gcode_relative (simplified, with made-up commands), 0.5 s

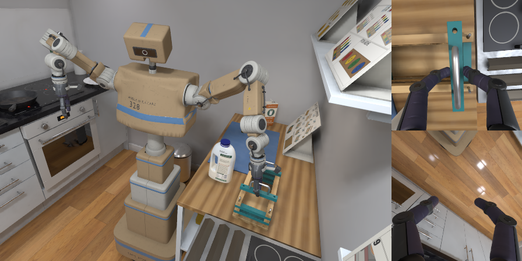R 294 -311 331, 1 0 -100, 80 61 0, 62, tips 0 -40 146, 0 39 147. L 257 628 162, 2 22 -98, 100 -9 0, 16, tips 0 16 146, 0 -16 146. Base. Camera 1018 569 837, -83 -26 -50, -34 94 7

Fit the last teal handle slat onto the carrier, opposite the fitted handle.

T2 G91 G1 X13.9 Y-1.0 Z-7.8 A0.0 B0.0 C0.0 S0.6
